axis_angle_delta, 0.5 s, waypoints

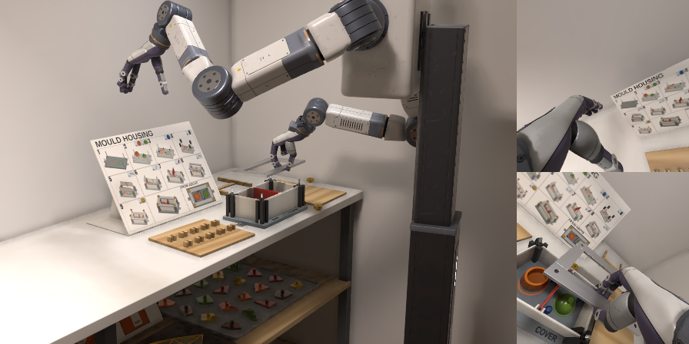R 406 -293 143, 5 -9 -100, 97 -24 7, 22, tips 15 29 123, 25 66 125, 5 66 126, -10 43 56, -22 42 51. L 671 100 428, 0 0 -100, -100 5 0, 96, tips 15 12 123, 21 -106 124, 4 -106 125, -13 -107 122, -28 -104 102. Base. Camera -284 1721 666, 35 -90 -25, -93 -36 0

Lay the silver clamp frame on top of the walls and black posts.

right position: -2.6 9.0 -0.7; rotation: -0.18 -0.96 0.21 2.1; gripper: 0.7; thumb: 0.5 3.3 -1.4; index: -0.4 -2.0 -0.8; middle: 0.0 -2.1 -1.0; ring: 0.0 0.0 0.0; little: 0.1 -0.1 0.0
left position: -0.1 0.0 0.0
base: 0.0 0.0 0.0
